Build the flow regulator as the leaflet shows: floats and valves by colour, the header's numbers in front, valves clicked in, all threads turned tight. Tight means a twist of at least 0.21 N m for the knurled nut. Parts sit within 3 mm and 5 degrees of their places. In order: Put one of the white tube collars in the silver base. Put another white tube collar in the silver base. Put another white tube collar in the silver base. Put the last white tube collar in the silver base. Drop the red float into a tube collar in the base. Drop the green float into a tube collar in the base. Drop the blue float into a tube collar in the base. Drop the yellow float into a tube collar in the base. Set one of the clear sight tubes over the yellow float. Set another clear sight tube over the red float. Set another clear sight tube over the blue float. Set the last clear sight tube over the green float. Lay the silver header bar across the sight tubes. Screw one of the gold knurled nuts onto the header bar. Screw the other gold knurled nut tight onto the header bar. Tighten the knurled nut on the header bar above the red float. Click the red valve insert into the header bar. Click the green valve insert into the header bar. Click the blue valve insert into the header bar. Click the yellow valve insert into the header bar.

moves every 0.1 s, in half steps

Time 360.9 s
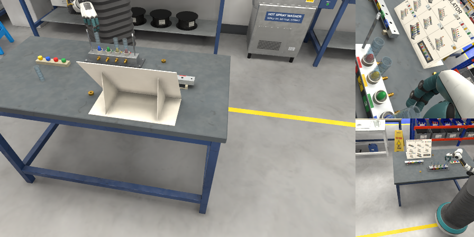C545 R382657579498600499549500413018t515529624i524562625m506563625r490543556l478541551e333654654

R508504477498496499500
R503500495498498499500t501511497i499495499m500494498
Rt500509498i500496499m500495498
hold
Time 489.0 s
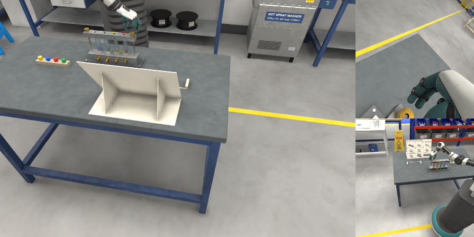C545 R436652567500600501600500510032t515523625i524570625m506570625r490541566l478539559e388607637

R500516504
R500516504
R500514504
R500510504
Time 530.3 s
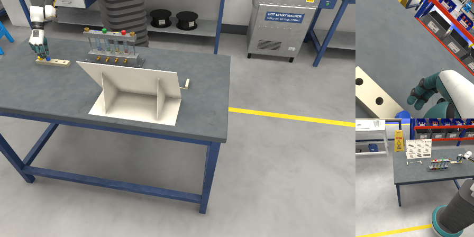C545 R306689563500600500501500400027t515526625i524568625m506568626r490540566l478539560e299629668

hold
R504506505
R504518505
R504524505
R504522502
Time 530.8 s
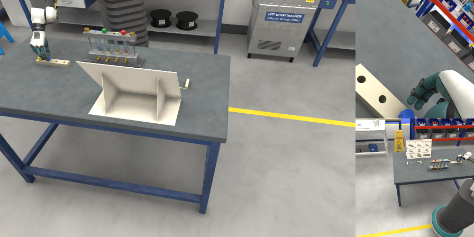C545 R306692564501600500501500400027t515526625i524568625m506568626r490540566l478539560e301631668

R501516503
R502508501
hold
hold
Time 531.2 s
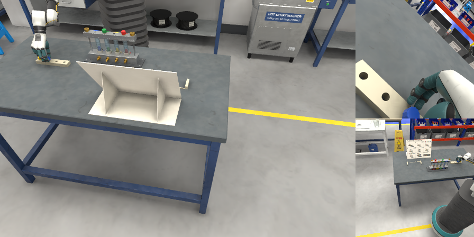C545 R306695564501600500501500400027t515526625i524568625m506568626r490540566l478539560e302633668

hold
Rt500506500i500496500m500494500
hold
Rt500506499i500495500m500494499
Rt500501499i500495500m500499499
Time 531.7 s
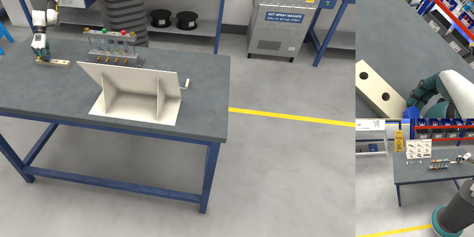C545 R306695564500600500501500400020t515529625i524564625m507564626r490540566l478539560e302633668

Rt500500499i500495500
Rt500507499i499498500m500496499
Rt502520495i499495498m499491497r500501498l501501498
Rt503526492i498492497m499489496r500500497
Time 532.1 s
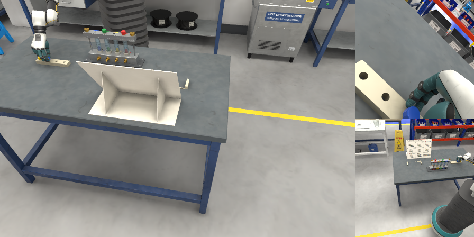C545 R306695563500600500501500400018t515529625i524562626m506563625r490540565l479539559e302633668

R501492503i498491496r500500497l501501497
R502486501t502524491i498489496m500488495r500500497
R502474501m500487495r500500497l500500498
R504462502t501524491i499488496r500500497l500500498
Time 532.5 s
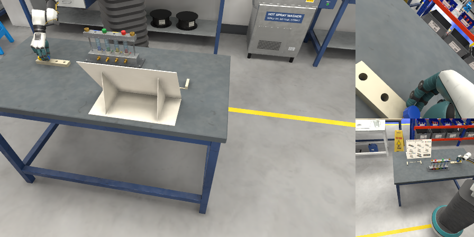C545 R306694564500600500501500400016t516531624i523562625m506563625r490540562l479540557e301631668

R504462502t502526490i498487496m499486494r500500497l500500498
R501476503502500501500l500501498
Rt502527489m499485493r500501497l500501498
Rl500501498
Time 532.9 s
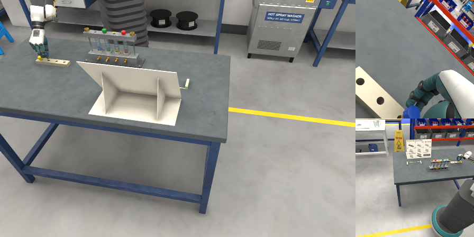C545 R306688564500600500501500400016t516531624i524562625m506563626r490541559l478541554e298629668

Rt502528489i498486495l500501498
R505494503m500484493r500501499l500501498
R516484504t502529488i498485494
R531470506t502530488r500501499
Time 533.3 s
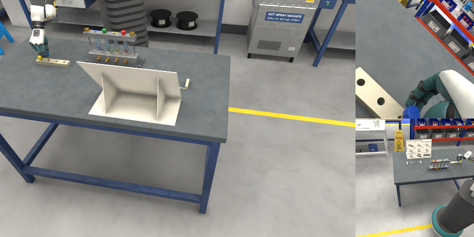C545 R307688564500600500501500400016t516531624i524562625m507563626r490542557l478542551e298628668

R556450506497500501500t502530487r499501499
R579436506t502531487m498483492
R593426505
R597422503498500499500
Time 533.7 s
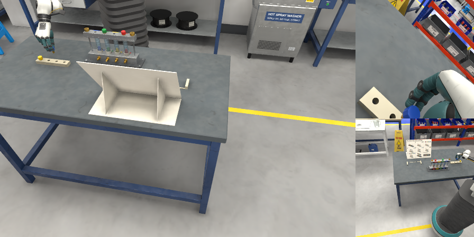C545 R318679564500600499501499400016t515531624i525561625m506563626r490543556l478542551e298628668

R598420499
R597422498
R600424500498500499500
R600428505
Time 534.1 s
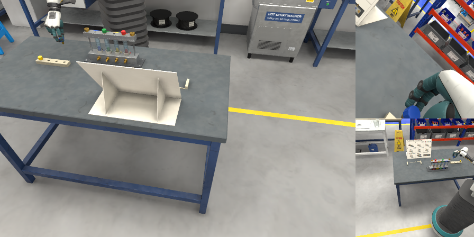C545 R339662564500600498501498400015t515531624i525561625m506563626r490543556l478542551e310635662

R603432508497500501500
R606438515
R610450524
R612462534498500499500
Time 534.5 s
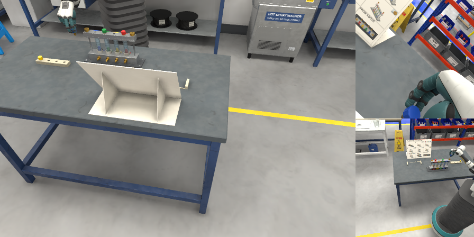C545 R360650566500600496500496400015t515531624i525561625m506563626r490543556l478542551e333643657

R609478543
R598492549
R575504546499498502500
R550508534
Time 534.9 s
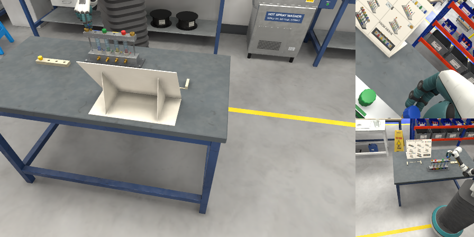C545 R379649575500600495501495400015t515531624i525561625m506563626r490543556l478542551e356650661

R523506520500500500500
hold
R501498503
hold
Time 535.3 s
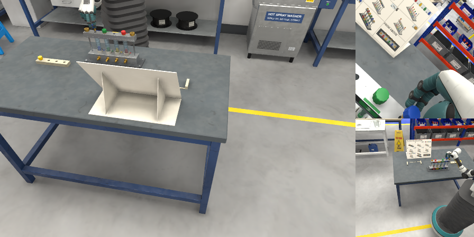C545 R382650577500600495501495400015t515531624i525561625m506563626r490543556l478542551e359651663

Rt504531487i496485494
hold
hold
R503500504499500502500
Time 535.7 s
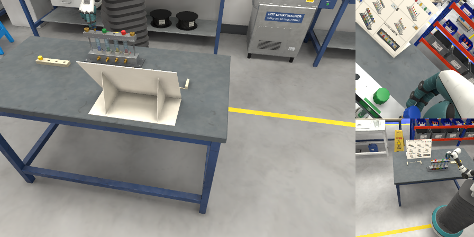C545 R382650577500600495501495400016t515531624i523561625m505562626r490543556l478542551e359651663

R503504504501500503500
R503510504
R501510503
R501508503
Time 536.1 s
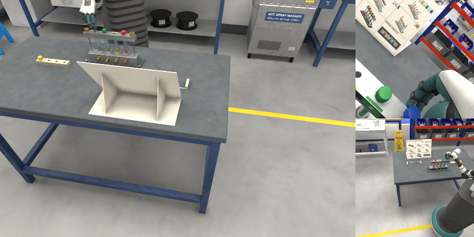C545 R382652577499600496501496400016t515531624i523561625m505562626r490543556l478542551e360651664

R501506503
hold
hold
hold
R501500503
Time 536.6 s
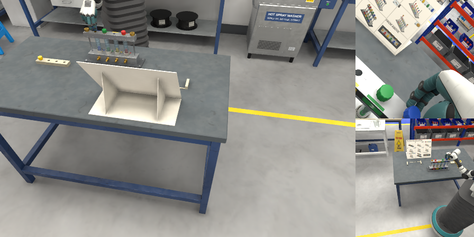C545 R382653577499600496501496400016t515531624i523561625m505562626r490543556l478542551e360652664

R501504503
R501512503
R501516503
R501518503
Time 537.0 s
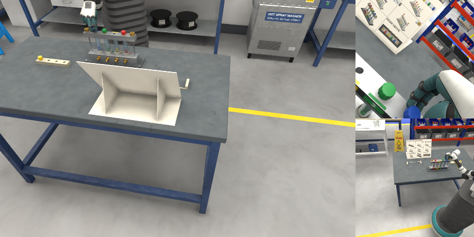C545 R382655577499600495501495400016t515531624i523561625m505562625r490543556l478542551e359652665

R500522504
R500530504
R501536503
R501536503i498486495m500484493
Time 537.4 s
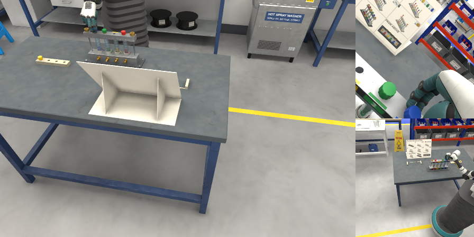C545 R382656577500600494501494400016t515531624i523562625m505562625r490543556l478542551e358653666

hold
R502526501
R502516501
R503506504
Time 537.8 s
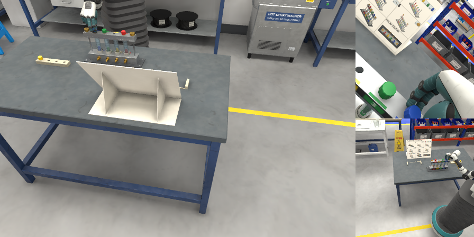C545 R382656577500600494501494400016t515532624i523562625m506563625r490543556l478542551e358653666

R503496504
R503492504
R503490504
R503490504
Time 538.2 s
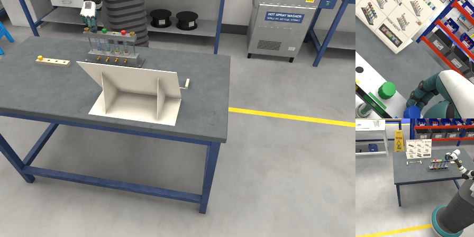C545 R382655577499600496501496400016t515532624i523562625m506563626r490543556l478542551e359653665

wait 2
Rt502516495i499492498m500491497
Rt501500500i500499500m500499500
Rt500498500i500502500m500502500
Rt500496500i500504500m500504500
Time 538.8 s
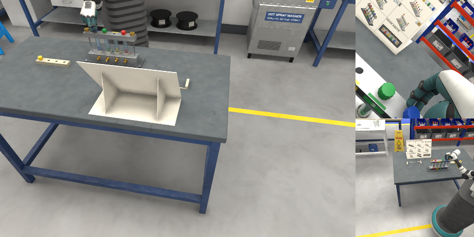C545 R382655577499600496501496400020t515529625i523564626m506565626r490543556l478542551e359652665

Rt500497499i500504499m500504499
Ri500503500
Rt500498500i500501500r500499502l500499502
Rm500499500r500499504l500499503
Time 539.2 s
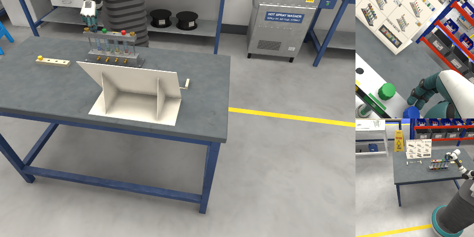C545 R382655577499600496501496400027t515526624i523567625m506568626r490542557l478541552e359652665

R501488503r501497505l501498506
R501470503r500499506l501499504
R496460503t500501500r500500504l500500503
R490466501r500501503l500500502
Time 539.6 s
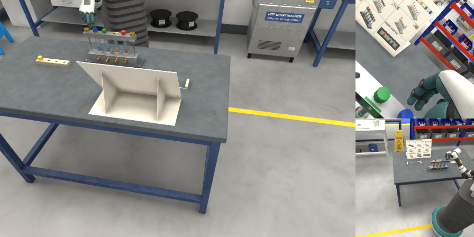C545 R382650577499600496501496400026t515526624i523567625m506567626r490541563l478540557e360651663

R466478500500504500500t501500500i501501500m501501500r500500502
R436484497500508500500t500499500r500500502
R406490492502512501500l501500501
R389500490502514501500r500500501
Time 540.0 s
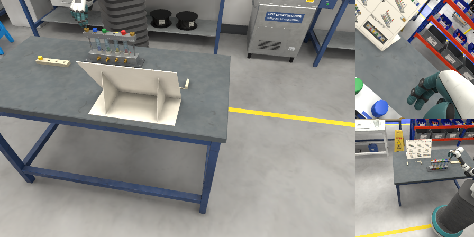C545 R368648575499600496495496400028t515525624i524568625m507568626r490541565l479540559e347649660

R384512487501514498500
R385528485501514498500l500499501
R392542484503514499500
R399554484502516501500
